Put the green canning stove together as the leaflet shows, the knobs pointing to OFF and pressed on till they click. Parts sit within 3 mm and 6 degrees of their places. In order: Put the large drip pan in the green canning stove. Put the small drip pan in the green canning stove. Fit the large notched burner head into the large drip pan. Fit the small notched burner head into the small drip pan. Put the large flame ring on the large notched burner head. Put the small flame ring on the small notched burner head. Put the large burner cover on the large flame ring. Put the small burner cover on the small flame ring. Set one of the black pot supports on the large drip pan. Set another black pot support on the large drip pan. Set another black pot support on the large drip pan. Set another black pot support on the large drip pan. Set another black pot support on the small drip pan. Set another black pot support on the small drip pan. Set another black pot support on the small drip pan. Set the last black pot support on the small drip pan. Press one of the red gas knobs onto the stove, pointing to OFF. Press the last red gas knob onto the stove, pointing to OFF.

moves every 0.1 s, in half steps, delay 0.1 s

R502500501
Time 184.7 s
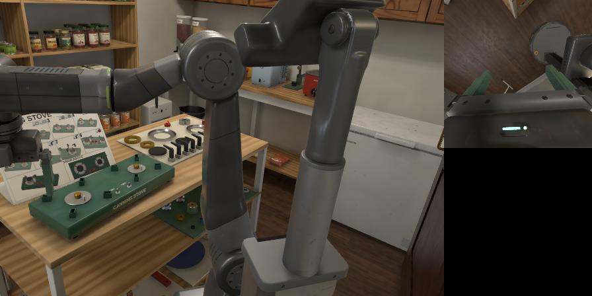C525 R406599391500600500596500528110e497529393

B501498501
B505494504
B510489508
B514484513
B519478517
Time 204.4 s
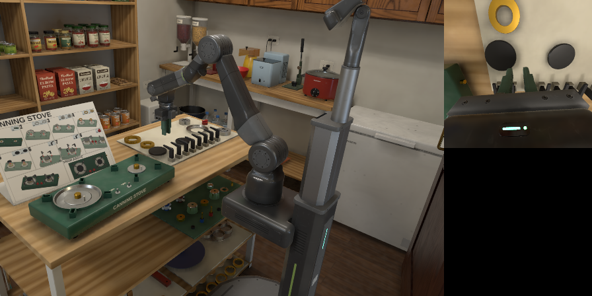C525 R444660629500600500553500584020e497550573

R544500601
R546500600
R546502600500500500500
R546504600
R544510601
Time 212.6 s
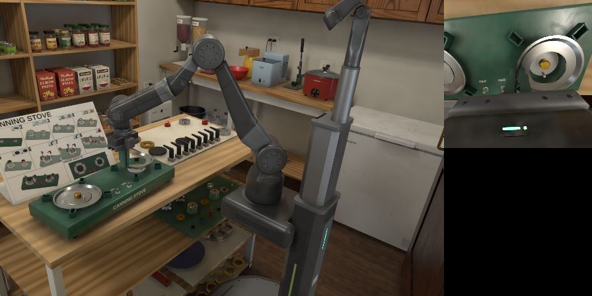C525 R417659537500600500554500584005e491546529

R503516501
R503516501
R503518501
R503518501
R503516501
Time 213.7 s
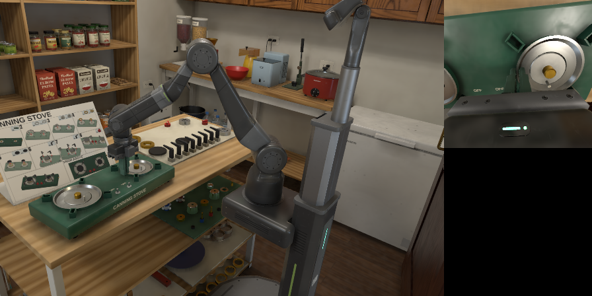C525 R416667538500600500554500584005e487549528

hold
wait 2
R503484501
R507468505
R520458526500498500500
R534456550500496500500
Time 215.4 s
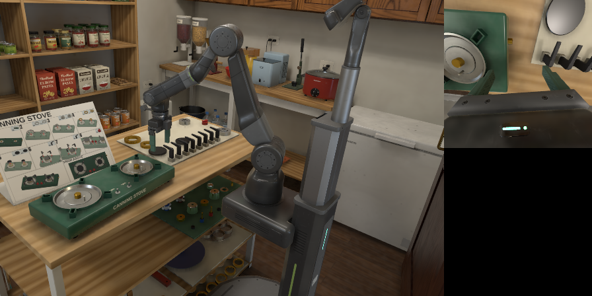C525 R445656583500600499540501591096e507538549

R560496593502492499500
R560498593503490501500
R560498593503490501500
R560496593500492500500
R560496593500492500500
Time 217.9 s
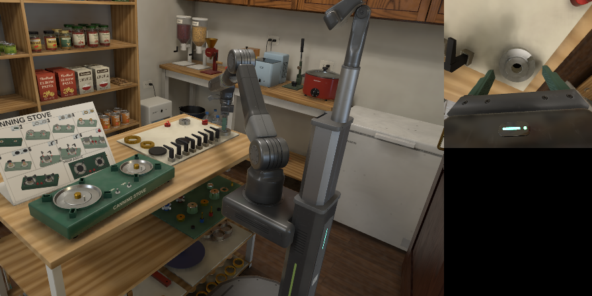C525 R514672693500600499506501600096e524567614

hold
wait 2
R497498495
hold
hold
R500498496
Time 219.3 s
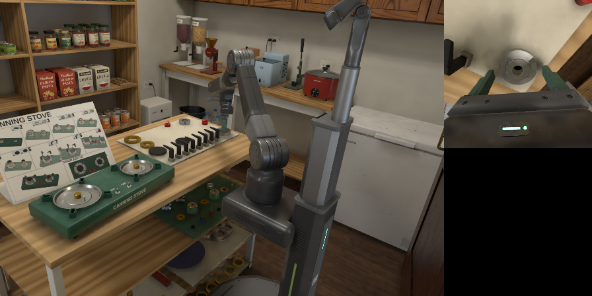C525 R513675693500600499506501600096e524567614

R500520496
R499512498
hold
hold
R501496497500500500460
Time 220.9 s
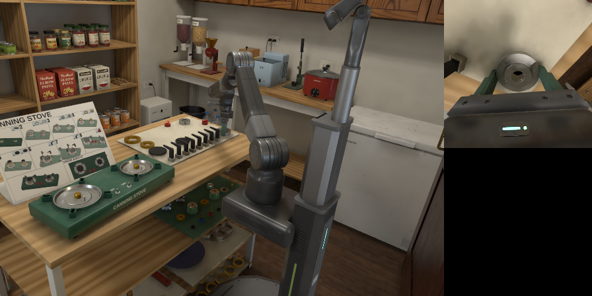C525 R513680692500600500505500600081e523569616

R500464496
R496436491502504499500
R489414483502506499500
R481402467500512500500
R470410450498518501500
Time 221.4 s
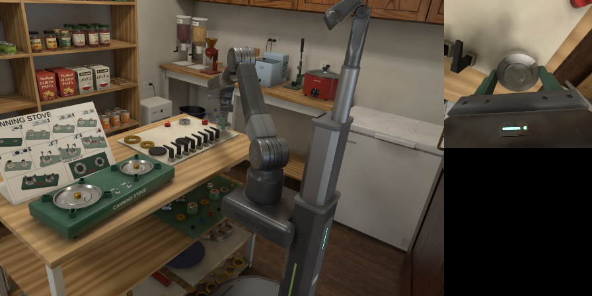C525 R512668691500600501507499600081e524563610

R459428431500524500500
R450448418500528500500
R446468411500532500500
R444484407498534501500
R443494405498534501500
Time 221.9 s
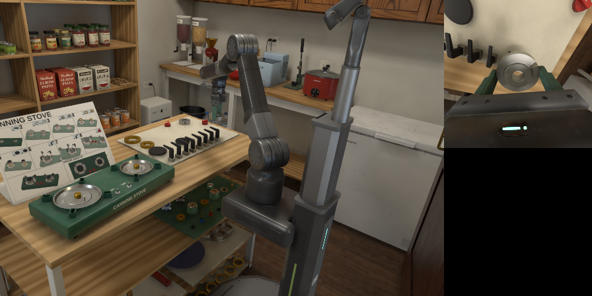C525 R501651672500600501531499595081e523549593

R443496405500534500500
R443496405500534500500
R443498405498536501500
R442498406498536501500
R442498406500534500500
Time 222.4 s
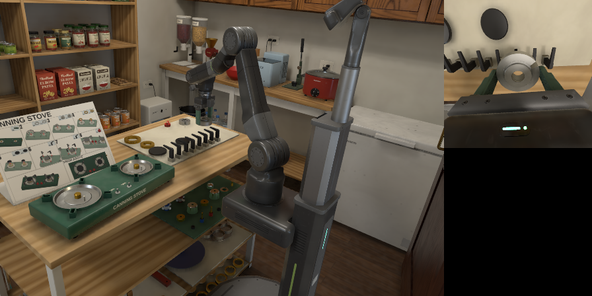C525 R485651647500600501560499580081e519541577

R443498405500534500500
R443498405498534501500
R444498407498534501500
R444498407500534500500
R443498405501534502500
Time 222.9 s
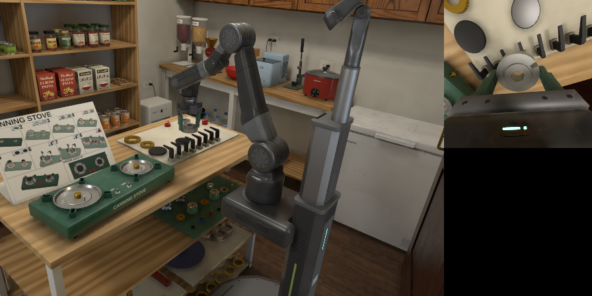C525 R469651622501600500583499556081e516537564

R443498405499536503500
R444498407498536501500
R442498408498534501500
R442498408498534501500
R442498408501534502500
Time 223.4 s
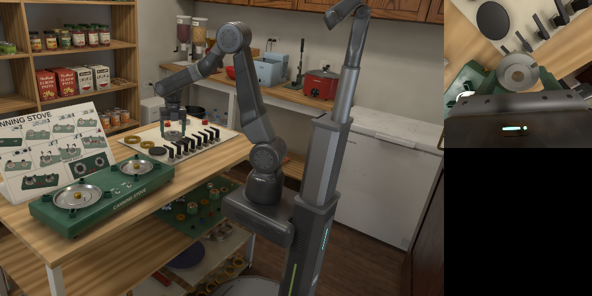C525 R453651596501600500597499526081e512536552

R442498408501534502500
R444496407498536501500
R444498407498536501500
R442498408498534501500
R442498408498534501500
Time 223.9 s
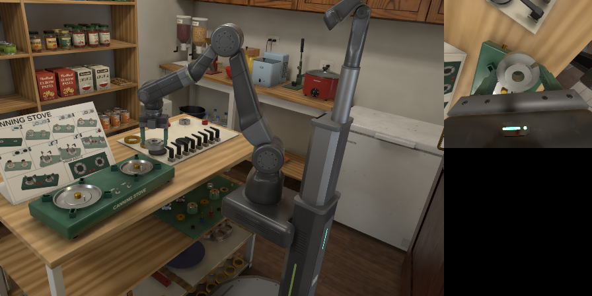C525 R437651571501600501600499493081e506538543

R442498408501534502500
R444498407501534502500
R445498409498534501500
R445498409498536501500
R445498409498536501500
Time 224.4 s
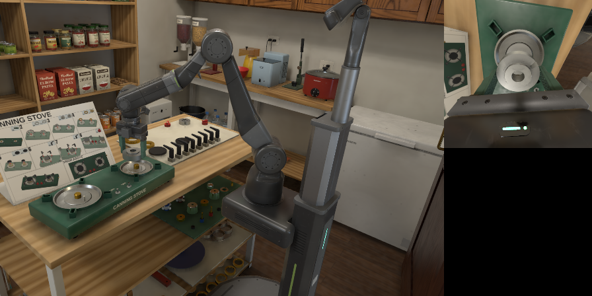C525 R421651545501600501592500462081e497542532

R444498407500534500500
R445498409500534500500
R445498409499534503500
R445498409499534503500
R445500409500534500500
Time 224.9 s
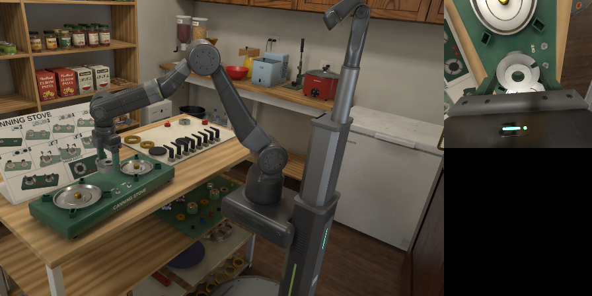C525 R405652520501600501575500433081e487550521

R445506409500534500500
R448512414499532503500
R455518424499530503500
R470522450498520501500
R487522475500510500500
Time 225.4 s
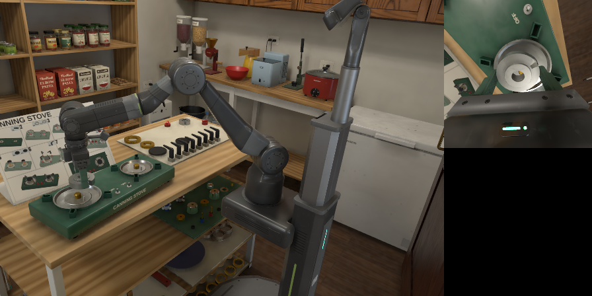C525 R390655496501600501550500414081e476563509

R496510493
R502500499
hold
hold
hold
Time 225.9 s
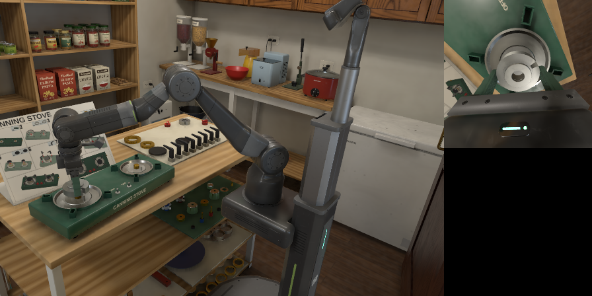C525 R388658493501600501546500411081e474566506

hold
hold
R506496504
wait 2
R503498501
hold
R503498501
R503504501498500501500
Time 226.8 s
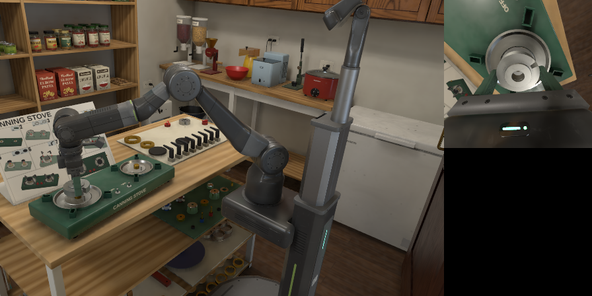C525 R389658493501600501547500412081e474566507

R502510499
R502514499
R503516501
R503514501
R503514501
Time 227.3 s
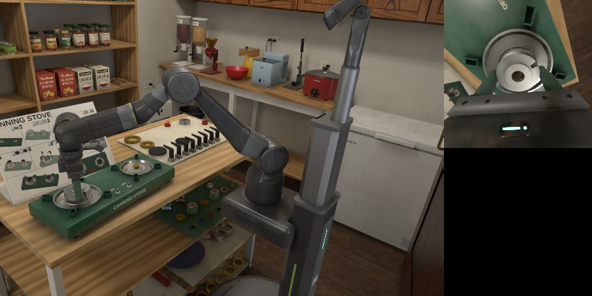C525 R388662493501600500547500412081e473567507

R503514501
R503512501
R503506501
hold
hold
R504502500498500501510
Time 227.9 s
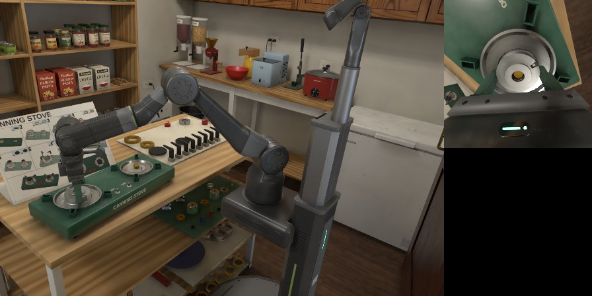C525 R388665493500600500547500412081e472568506

hold
R504502500500500500500
hold
hold
hold
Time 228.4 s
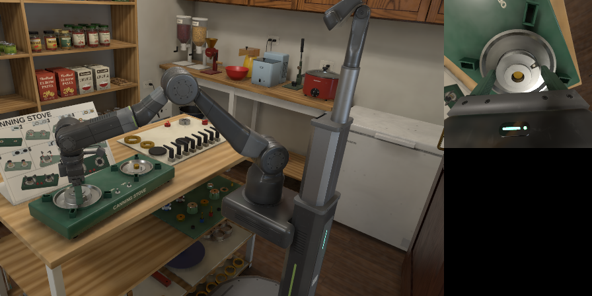C525 R389666493500600500547500412091e472568506

hold
hold
R503482501
R504466503
R505452511500498500500
R509446527500496500500
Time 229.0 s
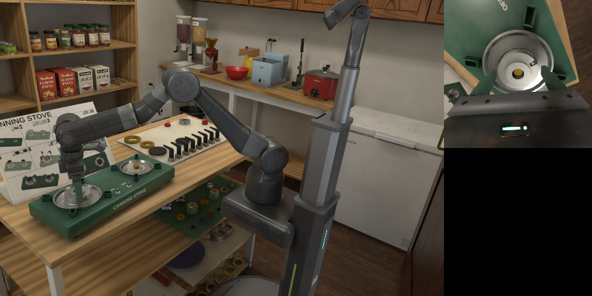C525 R389660494500600500547499412091e474566507

R519456560502490499500
R530474590503484496500
R535490605502482495500
R537498609503484496491
R536502607504484496500
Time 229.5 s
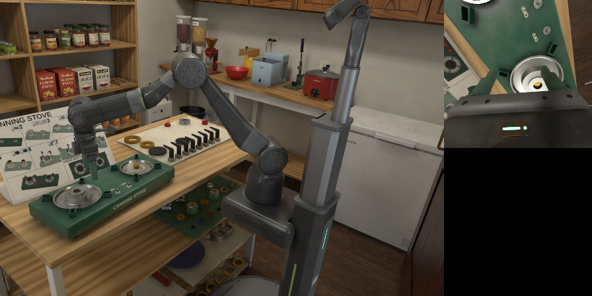C525 R395654514503600501557499418091e478559516

R536502607504482496500
R534504608504482496500
R535504610504482496500
R536504607504482496500
R536504607505484497500
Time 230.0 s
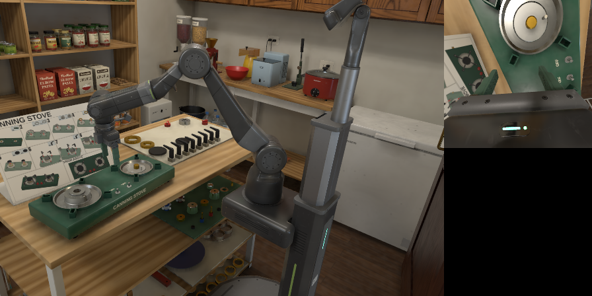C525 R404655544506600505570499429082e481553529

R534504608505484497500
R534504608504482498500
R534504608504482498500
R536504607504482496500
R536504607505482497500
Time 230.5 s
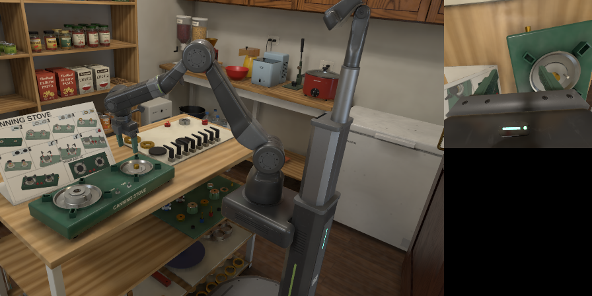C525 R413657574507599510581500441082e484551542

R534506608505484497500
R535504610505484497500
R534504608505482497500
R534504608505482497500
R534504608506484499500
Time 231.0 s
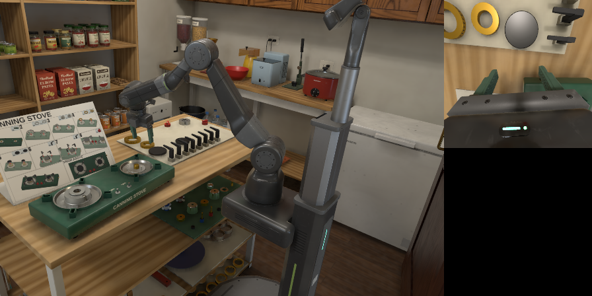C525 R422659603508599515590499456082e486552555

R534504608506484499500
R534504608506482499500
R534504608506482499500
R533504606506482499500
R533504606505484497500
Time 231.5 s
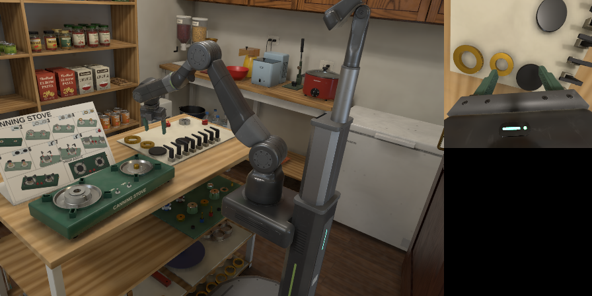C525 R431660633506598521596500471082e487555569

R532506607506484499500
R533504609506482499500
R534504608506482499500
R533504606506482499500
R533504605506482499500
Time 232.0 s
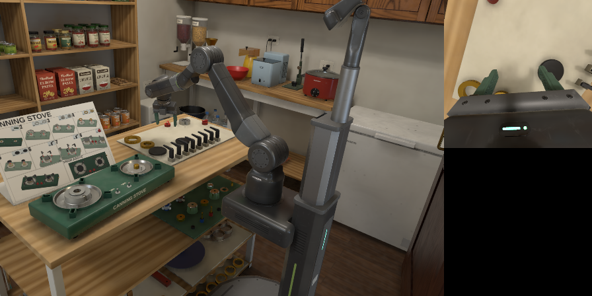C525 R439662663504596526599500487082e489562584

R533504606507484501500
R532504607507484501500
R531504605505482502500
R531506605504482500500
R533506606506484499500
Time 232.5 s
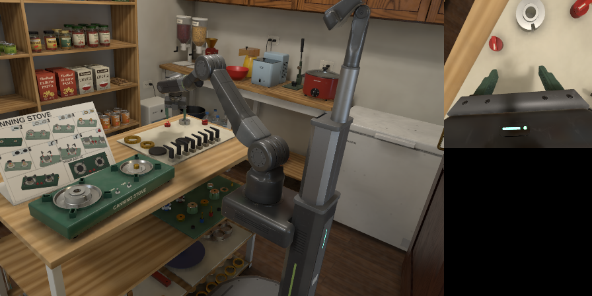C525 R448664693499595531600500504082e493572600

R532510603507484501500
R529516597505484502500
R526524588505484502500
R519528560505490502500
R510524529503496501500
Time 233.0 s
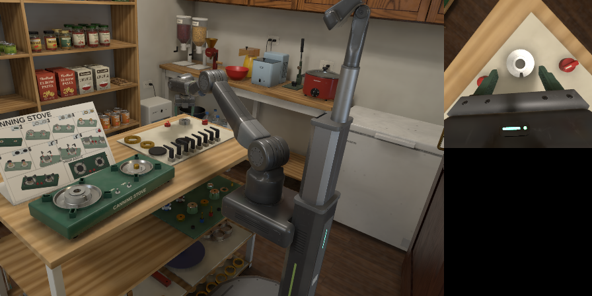C525 R456669720493594534598500519082e496591616

R502510508
R500502500
hold
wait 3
R500496496
R499496494
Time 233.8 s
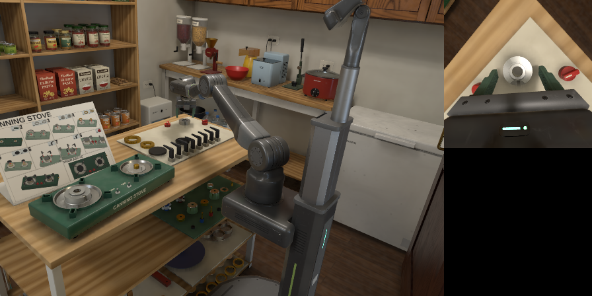C525 R456672722493594535598500520082e496596619

hold
hold
R500500496
hold
hold
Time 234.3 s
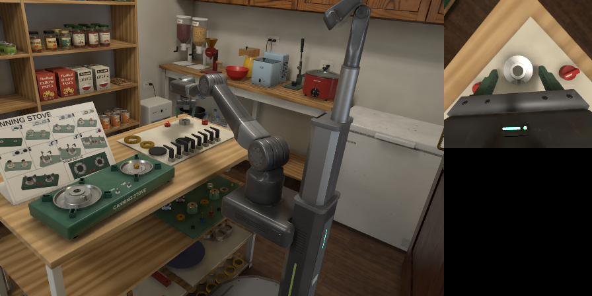C525 R456671721493594535598500520082e496595618

R499506498
R499518498502498499500
R501526497
R501528497
R501524497
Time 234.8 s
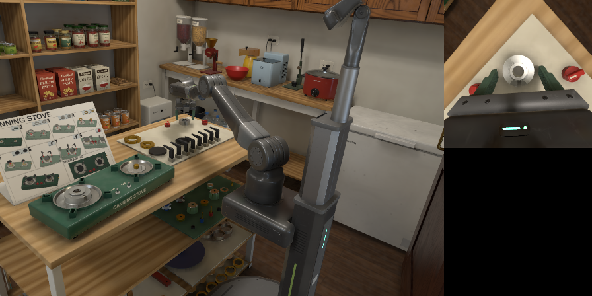C525 R456675721493593535598500520082e496597619

R501518497
hold
hold
R501498497501500502460
R501498497501500502460
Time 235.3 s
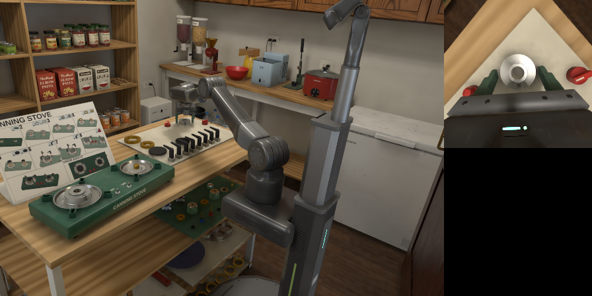C525 R456680722493593535598500520082e495598619

R501498497500500500460
R498498496500500500460
R498498496500500500490
R501498497500500500490
R501498497500500500490
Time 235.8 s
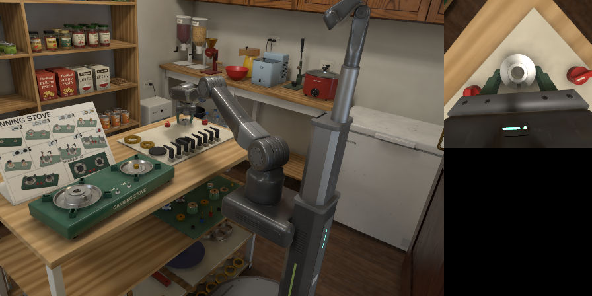C525 R455680721492593535598500520067e495598619

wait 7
R500484496
R499470489
R494458461502496499500
R489454429502490499500
R484458405500486500500
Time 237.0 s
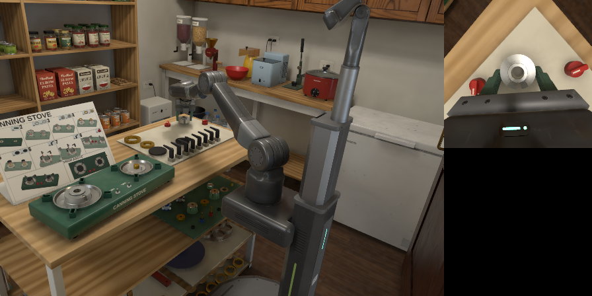C525 R455674716492593536597500522067e496592617

R482470397500486500500
R481480395500486500500
R482482393499486498500
R482484393497486499500
R482484393498486501500
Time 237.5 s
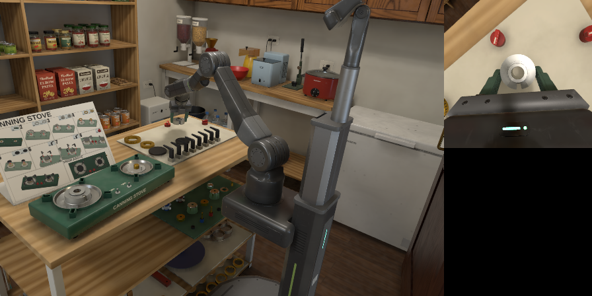C525 R449667686487593534593500537067e497565597

R482486393500486500500
R482486393500486500500
R482486393500486500500
R483484395498486501500
R482484393498486501500
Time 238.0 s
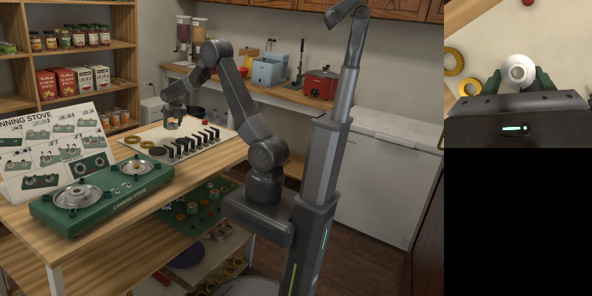C525 R444664659483593532588500548067e498555583

R482486393500486500500
R482486393500486500500
R483486395500486500500
R483486395498486501500
R483486395498486501500
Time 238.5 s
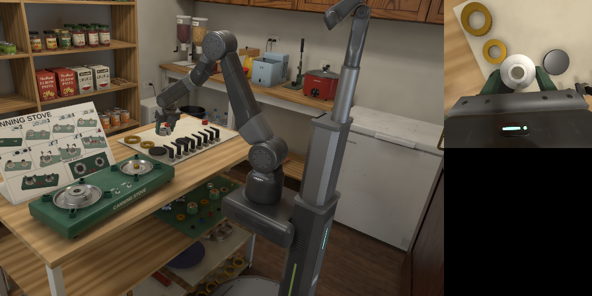C525 R439660630479593530581500559067e501545567

R483486395500486500500
R483486395500486500500
R483486395497484499500
R483486395497484499500
R483486395500486500500
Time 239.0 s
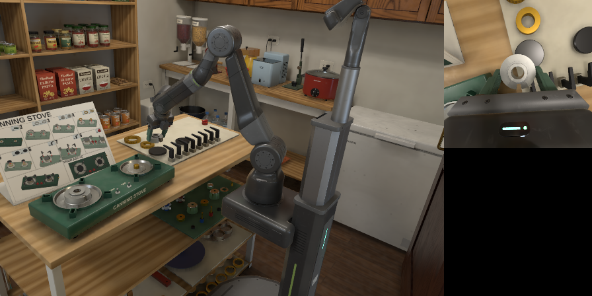C525 R434657602475593526572500569067e505539552

R484484394500486500500
R484484394498486501500
R483486395498486501500
R483490395500486500500
R483494395500486500500
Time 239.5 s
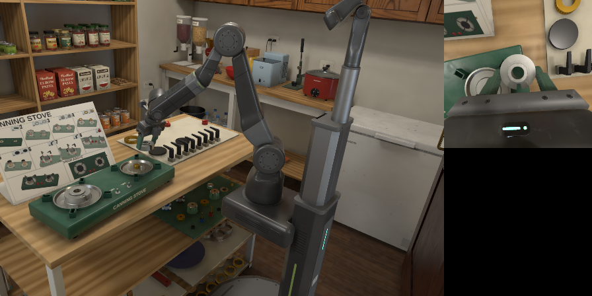C525 R429654573472593523562500578067e509536540

R484500401498486501500
R486508411498486501500
R492516439498490501500
R495518469
R500512491
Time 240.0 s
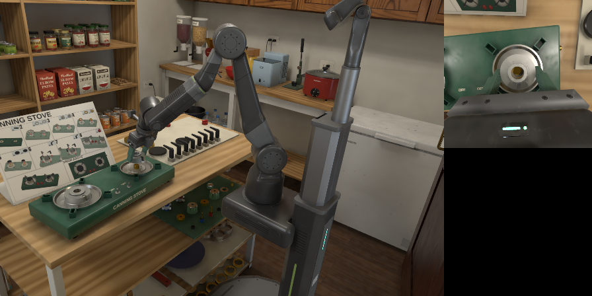C525 R425656550469593520554500584067e508537531

hold
R503498501
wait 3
R502498504
R503498505
hold
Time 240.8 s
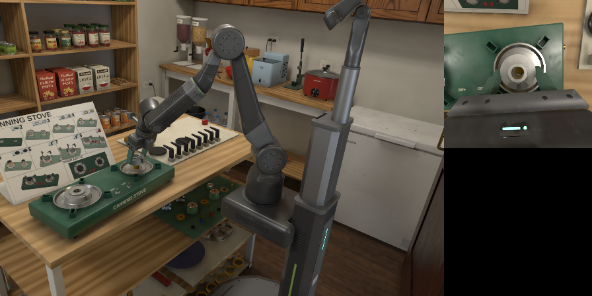C525 R425657550469593519554500584067e507537530

hold
R504506500
R504514500
R503516501500498500500
R503514501
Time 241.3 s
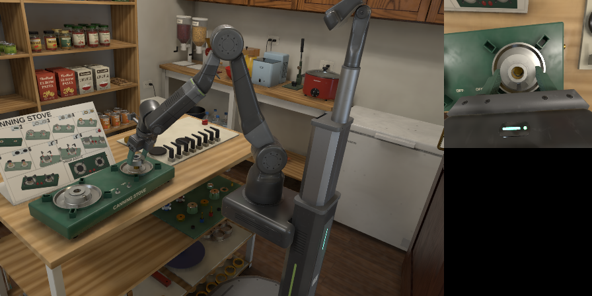C525 R425659550469593519554500584067e505538530

R503516501
R503516501
R503516501
R503514501
R503508501
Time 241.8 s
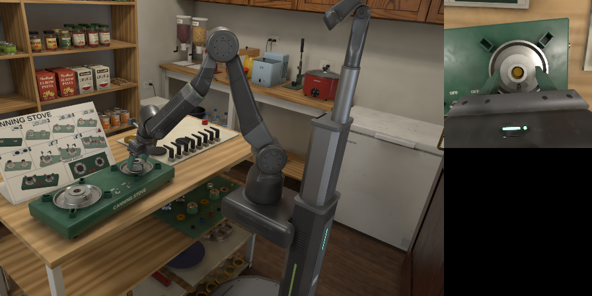C525 R425664550469593519553500585067e502539530

hold
R503500501
hold
R503500501500500500510
hold
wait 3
